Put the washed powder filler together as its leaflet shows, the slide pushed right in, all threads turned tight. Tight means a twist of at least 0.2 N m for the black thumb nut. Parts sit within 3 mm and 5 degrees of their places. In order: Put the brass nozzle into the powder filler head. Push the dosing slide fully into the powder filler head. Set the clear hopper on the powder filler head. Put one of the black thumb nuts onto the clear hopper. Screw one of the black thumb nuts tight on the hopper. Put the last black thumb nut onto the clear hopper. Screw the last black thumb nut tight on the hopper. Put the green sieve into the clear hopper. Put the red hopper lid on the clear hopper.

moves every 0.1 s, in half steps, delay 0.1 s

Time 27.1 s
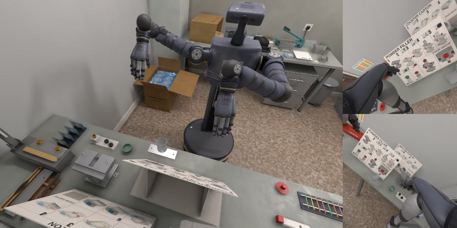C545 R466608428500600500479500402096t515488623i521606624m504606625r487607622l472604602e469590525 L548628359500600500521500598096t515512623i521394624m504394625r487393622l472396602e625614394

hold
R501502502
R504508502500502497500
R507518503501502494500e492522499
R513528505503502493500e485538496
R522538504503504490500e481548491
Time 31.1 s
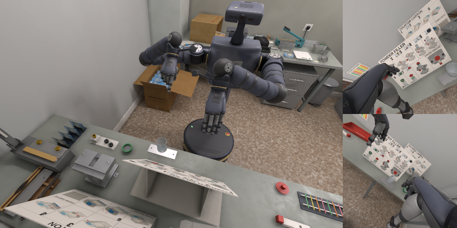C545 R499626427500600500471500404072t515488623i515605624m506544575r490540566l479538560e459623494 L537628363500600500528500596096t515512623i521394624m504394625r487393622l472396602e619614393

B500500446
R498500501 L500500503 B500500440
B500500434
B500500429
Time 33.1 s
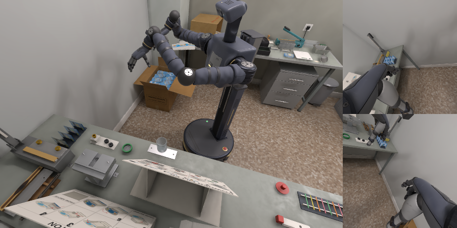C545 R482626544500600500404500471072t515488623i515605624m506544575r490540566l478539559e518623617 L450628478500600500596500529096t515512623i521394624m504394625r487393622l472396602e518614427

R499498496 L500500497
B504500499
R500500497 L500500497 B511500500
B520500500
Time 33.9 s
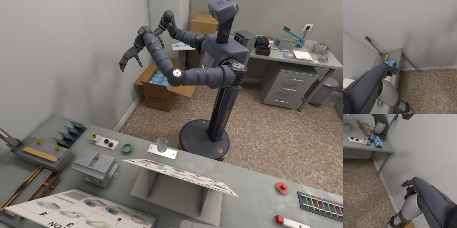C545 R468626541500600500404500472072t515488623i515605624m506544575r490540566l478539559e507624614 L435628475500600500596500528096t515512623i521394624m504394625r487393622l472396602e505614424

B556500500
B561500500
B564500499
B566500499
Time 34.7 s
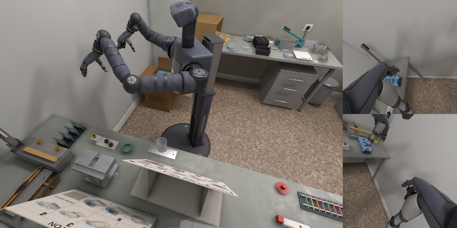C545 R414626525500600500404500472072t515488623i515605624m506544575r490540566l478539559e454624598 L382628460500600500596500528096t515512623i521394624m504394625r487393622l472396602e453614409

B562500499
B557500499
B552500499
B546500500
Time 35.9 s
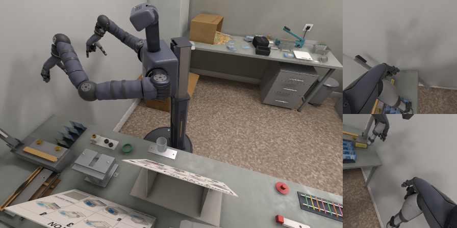C545 R370626512500600500404500472072t515488623i515605624m506544575r490540566l478539559e406624584 L338628446500600500596500529096t515512623i521394624m504394625r487393622l472396602e405614395

R498500494 L498500494 B500500538
B500500547
L501500494 B500500556
B500500563
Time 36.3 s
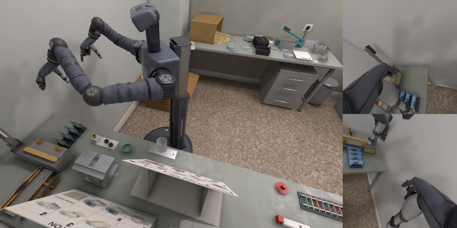C545 R365626494500600500409500458072t515488623i515605624m506544575r490540566l478539559e389624570 L343628424500600500590500543096t515512623i521394624m504394625r487393622l472396602e418614383

R502498499500498500500 B500500569
R500500497 B500500573
B500500575
B500500576
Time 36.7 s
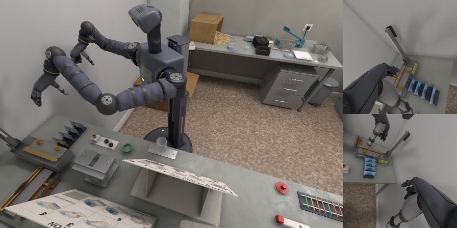C545 R362626469500600500420500440072t515488623i515605624m506544575r490540566l478539559e374624553 L354628396500600500580500559096t515512623i521394624m504394625r487393622l472396602e433614373

B500500576
B500500574
L502500499 B500500570
B500500564
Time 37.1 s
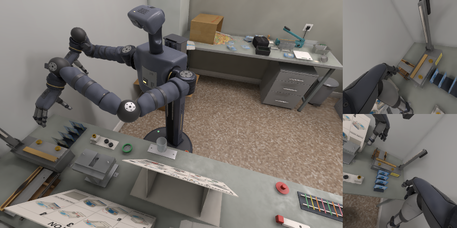C545 R366626440500600500436500423072t515488623i515605624m506544575r490540566l478539559e358624524 L375628367500600500565500576096t515512623i521394624m504394625r487393622l472396602e457614363

B500500556
L500498503 B500500547
B500500538
R498500504 L498500504 B500500528
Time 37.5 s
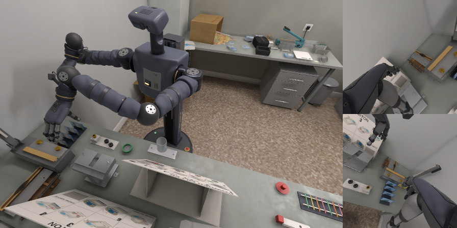C545 R372626420500600500449500414072t515488623i515605624m506544575r490540566l478539559e350624500 L393628350500600500551500586096t515512623i521394624m504394625r487393622l472396602e476615359

B500500517
R498500504500502500500 L497500502
hold
hold
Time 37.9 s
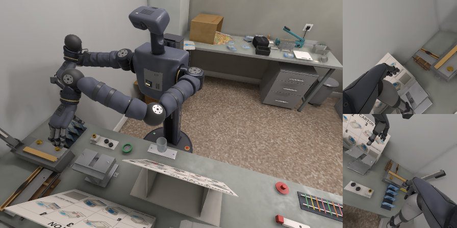C545 R374626416500600500453500412072t515488623i515605624m506544575r490540566l478539559e348624492 L398628346500600500547500588096t515512623i521394624m504394625r487393622l472396602e482615358

hold
hold
hold
hold
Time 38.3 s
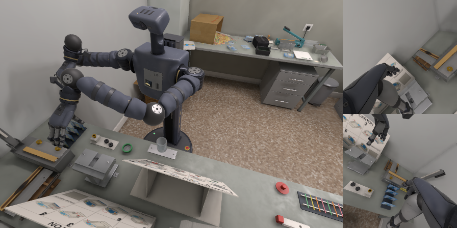C545 R374626416500600500452500412072t515488623i515605624m506544575r490540566l478539559e348624493 L398628346500600500547500588096t515512623i521394624m504394625r487393622l472396602e482614359

hold
hold
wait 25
R509530481500486500500t500502501i500494502
R517560461500470500500t500510502i500484502
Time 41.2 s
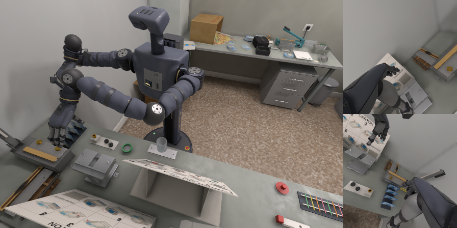C545 R375628415500600500456500410071t515488623i515604624m506544575r490540566l478539559e349624493 L398628347500600500547500588096t515512623i521394624m504394625r487393622l472396602e482614359

R521572453500464500500t500512501i500484501
R521574450498462501500t500513501i500489500
R522574452498462501500t500508500i500490500
R521572453499462498500i500489500
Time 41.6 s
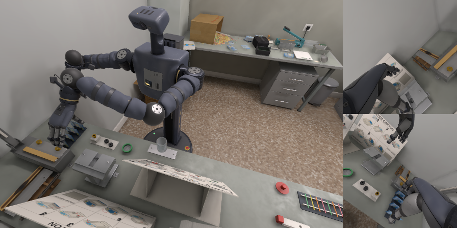C545 R379643405500600501480501402048t515502627i515587626m506544575r490540566l478539559e349630493 L398628347500600500547500588096t515512623i521394624m504394625r487393622l472396602e482614359

R519568457499462498500t500503498i500490499
R515564462498464501500t500509500i500495500
R516558467498464501500t500511500i500495500
R515556470499468498500t500511500i500496500
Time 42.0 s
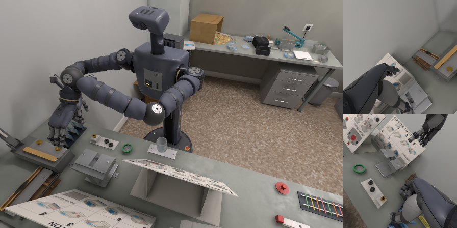C545 R382658396500600500508501400036t515509625i515576625m506544575r490540566l478539559e350637489 L398628347500600500547500588096t515512623i521394624m504394625r487393622l472396602e482614359

R512560472499480498500t500510500
R511566475t500508499i501489498m500500499r500500499
R507558485t500501500i500499500r501500500
R504544495t500506499i500495499
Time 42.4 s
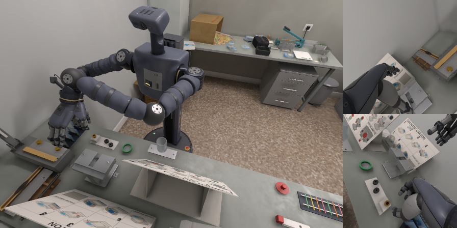C545 R385672390501600500521500402019t515521624i516568624m506544574r490540565l478539559e352645485 L398628346500600500547500588096t515512623i521394624m504394625r487393622l472396602e482614359

R502524499t499500500i499504501m500500501r500500501
hold
hold
Rt500499500
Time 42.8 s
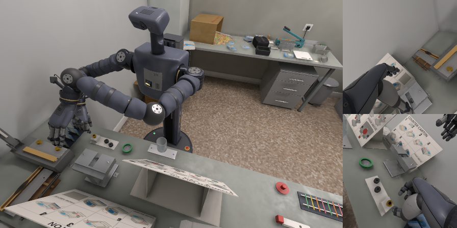C545 R385676390500600500521500402021t515522624i515571625m506544575r490540566l479539559e353647486 L398628347500600500547500588096t515512623i521394624m504394625r487393622l472396602e482614359

Ri500501500
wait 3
R500522500
R500544500501500502500
R498552501
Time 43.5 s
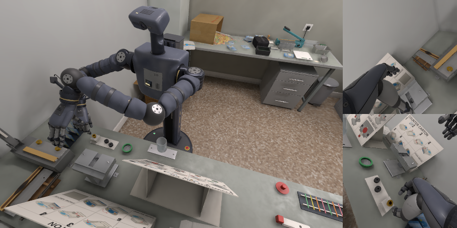C545 R385681390500600500521500402022t515521624i515572626m506544575r490540566l479539559e353648487 L398628347500600500547500588096t515512623i521394624m504394625r487393622l472396602e482614359

R500550500
R500542500
R500530500
R500516500
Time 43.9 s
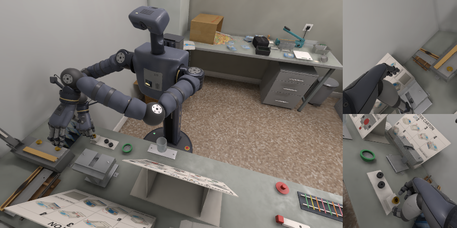C545 R385690390500600500521500402022t515521624i515572626m506544575r490540566l479539559e355651488 L398628347500600500547500588096t515512623i521394624m504394625r487393622l472396602e482614359

hold
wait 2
R500500500t500505500i500494500
R500502500
Ri500494500
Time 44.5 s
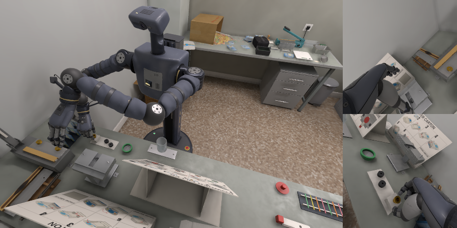C545 R385691390500600500521500402018t515524624i515569626m506544575r490540566l479539559e355651489 L398628347500600500547500588096t515512623i521394624m504394625r487393622l472396602e482614359

Rt500503500i500494500
Rt500503500i500494500
Rt500503500i500494500
Rt500504500i500500499
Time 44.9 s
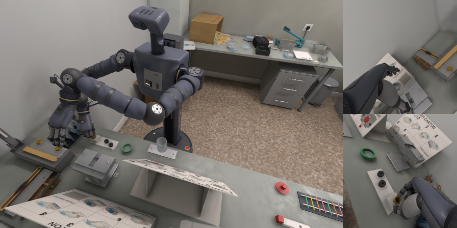C545 R385691390500600500521500402011t515527624i515563626m506544575r490540566l479539559e355651489 L398628347500600500547500588096t515512623i521394624m504394625r487393622l472396602e482614359

Rt500501500i500496499
Rt501506499i502491498m500500498r500500499l500500499
Rt501510497i502486496m500500497r500500497l501500497
Rt501513496i502486495m500500497
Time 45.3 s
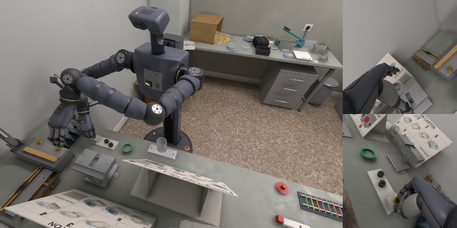C545 R385691390500600500521500402009t515528624i516561626m506544574r490540566l478539559e355651489 L398628347500600500547500588096t515512623i521394624m504394625r487393622l472396602e482614359

Rt501514496i502486495m500500497r500500497l501501497
Ri502487496m500500497r500500497
Rm500500497r500500497l500500498
R501494502m500500497r500500497l500500498 L506500501
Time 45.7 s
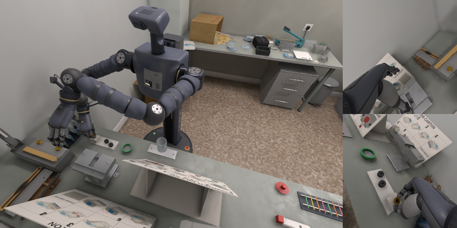C545 R385691390500600500521500402008t515529624i516560625m506544570r490540562l479540556e355651489 L398628347500600500547500588096t515512623i521394624m504394625r487393622l472396602e482614359

R501464502 L536498499e540490477
R502434499t501508498m500500497r500501497l500501498 L570498499e576472458
R509410489t502510497i502490496m500500497l500501498 L596496498e600462454
R517402478i502490497m500500497 L606496498e609462459
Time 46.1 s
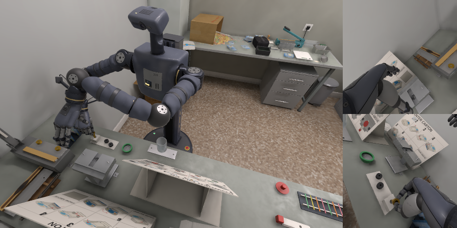C545 R384683390500600500521500402002t515533623i516556625m506544567r490540559l479540553e354649487 L405628347500600500548500588096t515512623i521394624m504394625r487393622l472396602e490612354

R520410463500504500500t501512497m500500497r500501499l500501499 L606496498e603480468
R524424448500510500500 L605498499e600498475
R531440436500520500500 L602498498e602486484
R539454428500528500500t502513496i501490496m500501499r499501499l500500499 L604496497e602486491
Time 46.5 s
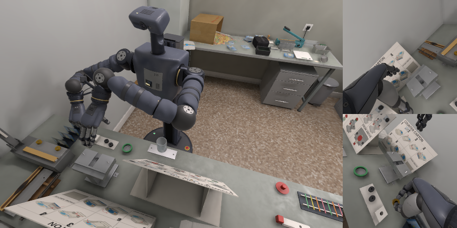C545 R389664382500600500517500401002t514532624i517555625m507544563r490542557l478542552e353647472 L428628346499600500548501588096t515512623i521394624m504394625r487393622l472396602e513607346

R545464421500532500500 L608496499e601500497
R547470417500532500500 L606496501e600506502
R547478415498530501500 L604496497
R546484416498532501500 L604496497
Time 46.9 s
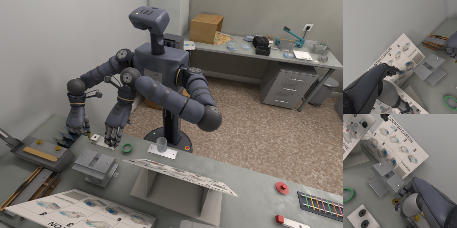C545 R398655365500600501494501400003t514533624i516555625m507545562r490542556l478542551e359645447 L451627346499600500547501588096t515512623i521394624m504394625r487393622l472396602e536606345

R540488425498532501500 L603498500
R537494434498528501500 L603498500
R531504444500516500500 L603496500
R525514453t503512496r500501500 L602496498
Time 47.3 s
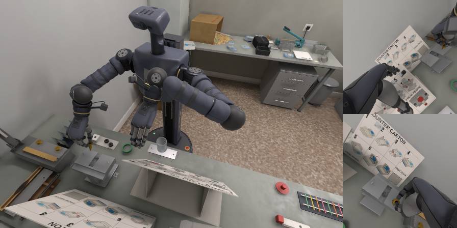C545 R407653348500600500471500404003t514533624i516555625m507545562r490542556l478542551e370642428 L475627345500600500547500588096t515512623i521394624m504394625r487393622l472396602e559610350

R515524472 L598498499
R505526489498500501500e503506500 L593498500
R502516499 L583496502
L567496501
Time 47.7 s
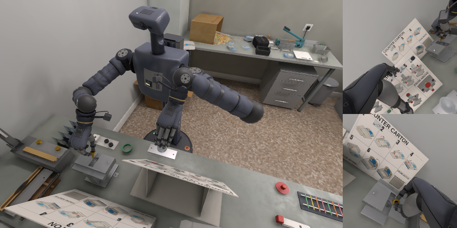C545 R411657340500600501469500405003t515532624i516555625m507545562r490543556l478542551e375642423 L497626345500600500547500588096t515512623i521394624m504394625r487393622l472396602e582613363

R498500501 L539498499
L512500499
hold
hold
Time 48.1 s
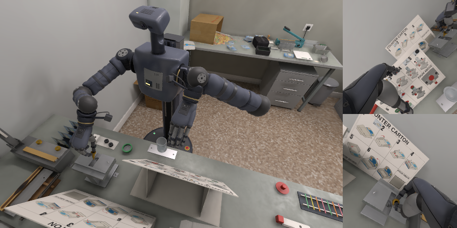C545 R411658341499600500469500405003t515532624i516555625m507545562r490543556l478542551e375642424 L507626345500600500548500588096t515512623i521394624m504394625r487393622l472396602e590614371

Ri501491497
hold
hold
Rt503513496
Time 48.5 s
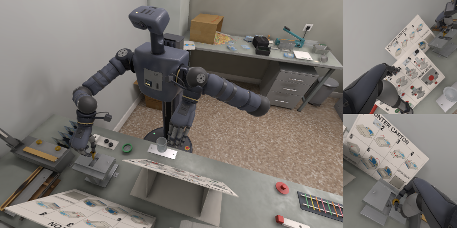C545 R411658341500600500469500405003t515532624i516555625m507545562r490543556l478542551e375642424 L506626345500600500548500588096t515512623i521394624m504394625r487393622l472396602e590614371

hold
R499500498506500498500
R499500496514500495500
R500500493519500492500
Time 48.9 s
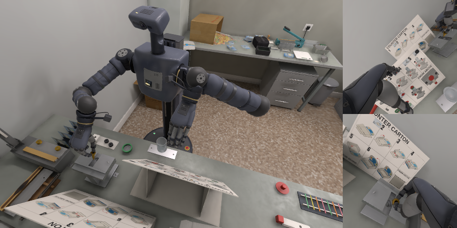C545 R411658340500600502469502405003t516533624i516556625m507545562r490543556l478542551e375642423 L506626345500600500547500588096t515512623i521394624m504394625r487393622l472396602e590614371

R499502491525500490500
R497506490527500490500
R499508491527500490500e520470473
R498510494523500491500e512470482
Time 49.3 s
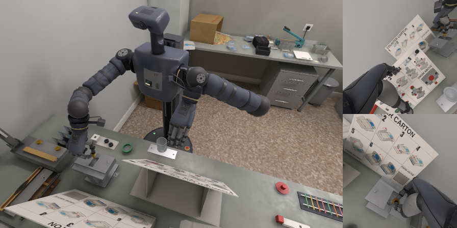C545 R411659339508597523470524408003t516533624i516556625m507545562r490543556l478542551e380636416 L506626345500600500547500588096t515512623i521394624m504394625r487393622l472396602e590614371

R498512494517500493500t501513496e510476486
R498510497512500496500e507482490
R499508498e502490496
Re497496502
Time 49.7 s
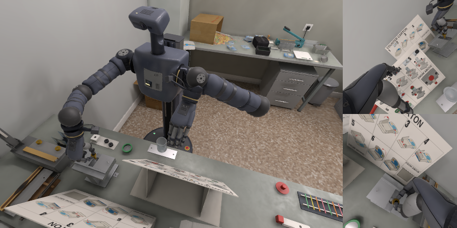C545 R410661338513593534472536411003t516533624i516556625m507545562r490543556l478542551e382633414 L506626345500600500547500588096t515512623i521394624m504394625r487393622l472396602e590614371

hold
hold
hold
hold
R498510501
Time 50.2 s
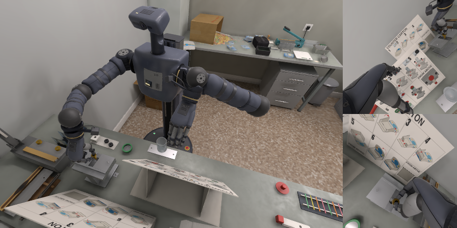C545 R410662338512593534472536411003t516533624i516556625m507545562r490543556l478542551e381632415 L506626345500600500547500588096t515512623i521394624m504394625r487393622l472396602e590614371

R498520501
R498526501502500499500
R500526500
R500524500
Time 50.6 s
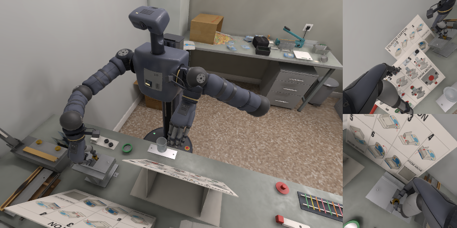C545 R410667339513593535472537412003t516533624i516556625m507545562r490543556l478542551e381635415 L506626345500600500547500588096t515512623i521394624m504394625r487393622l472396602e590614371

R500520500
R498512501
hold
hold
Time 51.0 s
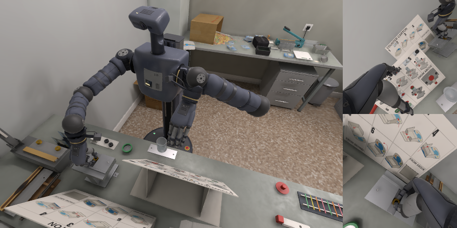C545 R410670339513593535472537412003t516533624i516556625m507545562r490543556l478542551e381637416 L506626345500600500547500588096t515512623i521394624m504394625r487393622l472396602e590614371

hold
R500498500t500507498i501495498
Rt501500500i500499500
R500498500t500498500i500502500
Rt500497500i499503500
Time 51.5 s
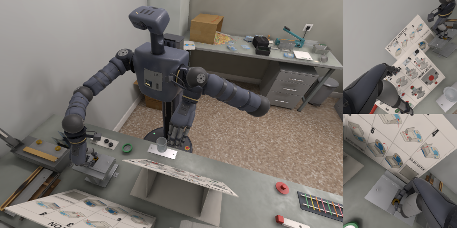C545 R410669338513593535472537412002t516533624i516555625m507545562r490543556l478542551e381637416 L506626345500600500547500588096t515512623i521394624m504394625r487393622l472396602e590614371

Rt500493500i499511500m500499505r500498503l501498504
Rt500495500m500499504r500499503l500499503
Rm500499507r500498506l501498506
Ri500503500m500500505r500500504l500499503
